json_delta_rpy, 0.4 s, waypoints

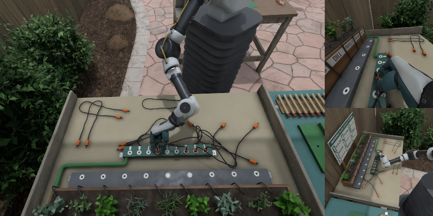R 315 -700 56, 46 -48 -75, -72 -69 0, 2, tips 17 35 124, 16 59 126, 7 45 62, -10 43 56, -22 42 51. Base. Camera 556 -813 758, -48 30 -83, 58 81 -4

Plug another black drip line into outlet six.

{"arm": {"position": {"x": -1.6, "y": 0.8, "z": -10.3}, "rotation": {"roll": 0.2, "pitch": 0.1, "yaw": -0.1}, "grip": 0.00, "thumb": {"thumb_x": 1.0, "thumb_y": 27.0, "thumb_z": -12.0}, "index": {"index_x": 5.0, "index_y": -27.5, "index_z": -12.0}, "middle": {"middle_x": 0.0, "middle_y": 0.0, "middle_z": 1.0}, "ring": {"ring_x": -0.2, "ring_y": 0.3, "ring_z": -0.3}, "little": {"little_x": 0.5, "little_y": 0.0, "little_z": -0.1}}, "base": {"forward": 0.0, "left": 0.1, "turn_left": 0.0}}
